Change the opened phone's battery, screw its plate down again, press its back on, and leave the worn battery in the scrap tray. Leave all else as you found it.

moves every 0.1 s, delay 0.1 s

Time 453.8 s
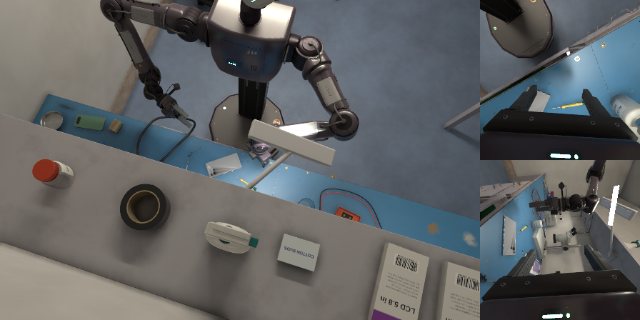C573 R444807382576500435500400500097e379743475 L523838354499600500566500425090e592742356

L510496501
hold
hold
hold
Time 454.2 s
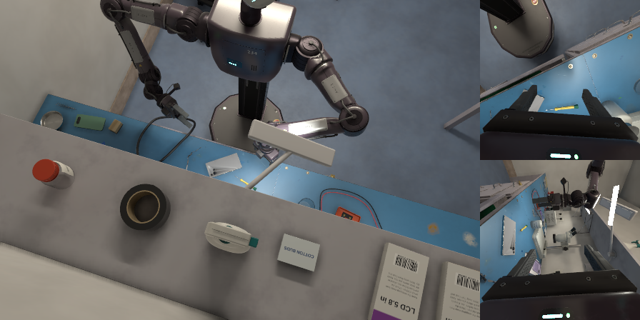C573 R444807382576500435500400500097e379743475 L526837354499600500568500427090e595742357

hold
hold
hold
hold
hold
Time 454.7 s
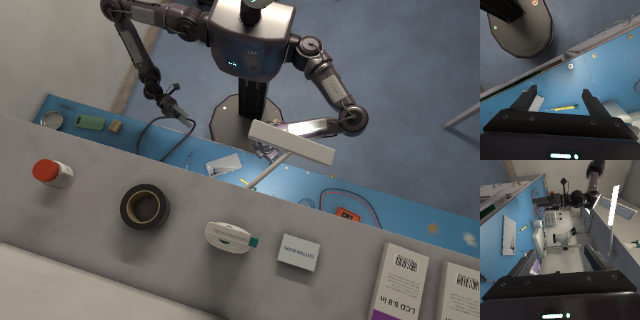C573 R444807382576500435500400500097e379743475 L526837354500600500568500426090e595742357

hold
hold
hold
hold
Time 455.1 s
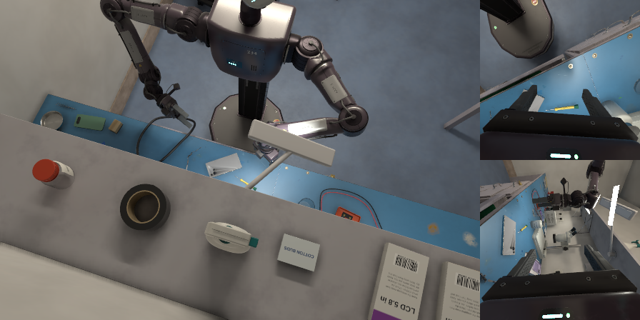C573 R444807382576500435500400500097e379743475 L526837354500600500568500426090e595742357

hold
hold
hold
hold
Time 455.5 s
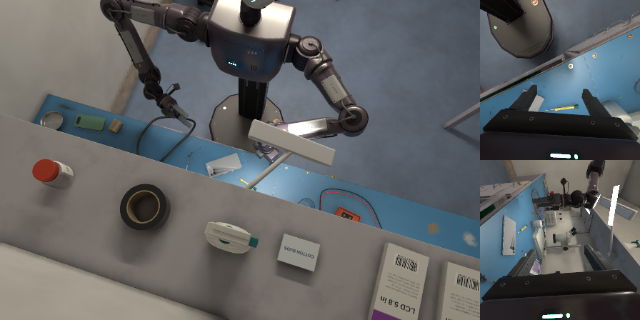C573 R444807382576500435500400500097e379743475 L526837354500600500568500426090e595742357

hold
hold
hold
hold
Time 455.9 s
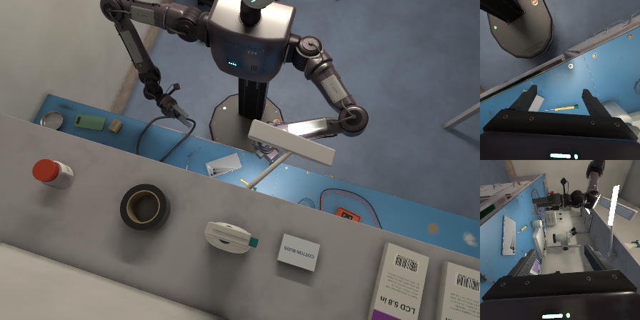C573 R444807382576500435500400500097e379743475 L526837354500600500568500426090e595742357

hold
hold
hold
hold
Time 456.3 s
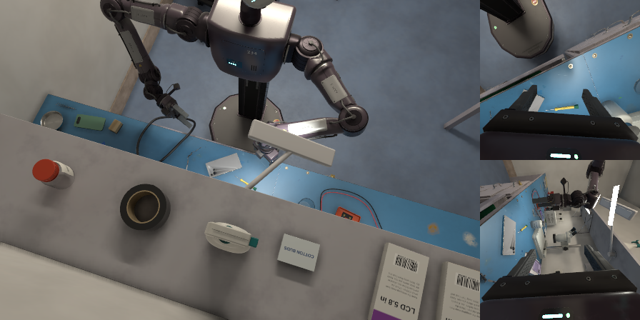C573 R444807382576500435500400500097e379743475 L526837354500600500568500426090e595742357

done
